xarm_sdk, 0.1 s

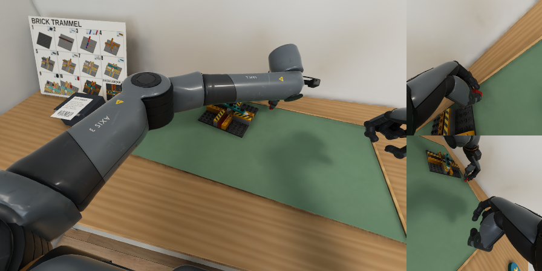R 501 -334 123, 0 0 -100, 90 44 0, 8, tips 17 29 108, 25 63 109, 6 44 75, -13 40 66. L 712 -105 57, 0 1 -100, -99 13 0, 8, tips 17 -33 123, 24 -57 124, 6 -57 126, -13 -41 63. Base. Camera 128 19 456, 66 16 -73, 24 -97 0
right.set_servo_cartesian([500.6, -333.7, 123.0, 179.8, -0.1, 115.8])
right.set_gripper_position(69)
right.move_thumb(17.0, 29.3, 107.8)
right.move_index(25.4, 63.1, 109.1)
right.move_middle(5.6, 44.1, 74.5)
right.move_ring(-13.1, 40.4, 66.2)
left.set_servo_cartesian([712.4, -104.8, 57.1, -179.9, 0.3, -97.4])
left.set_gripper_position(70)
left.move_thumb(17.4, -32.8, 123.5)
left.move_index(24.4, -56.8, 124.5)
left.move_middle(5.6, -57.4, 125.5)
left.move_ring(-13.2, -40.6, 62.8)
base.move(0.0, 0.0, 0.0)

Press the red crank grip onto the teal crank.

right.set_servo_cartesian([500.3, -333.6, 123.0, 179.8, -0.1, 115.8])
right.set_gripper_position(71)
right.move_thumb(17.0, 30.2, 107.9)
right.move_index(24.9, 63.4, 109.0)
right.move_middle(5.6, 43.9, 74.1)
right.move_ring(-13.2, 40.4, 66.3)
left.set_servo_cartesian([711.0, -93.8, 84.7, -179.8, 0.4, -96.4])
left.set_gripper_position(0)
left.move_thumb(17.4, -39.8, 121.5)
left.move_index(24.4, -54.4, 123.7)
left.move_middle(5.6, -52.5, 123.6)
left.move_ring(-13.2, -40.6, 60.1)
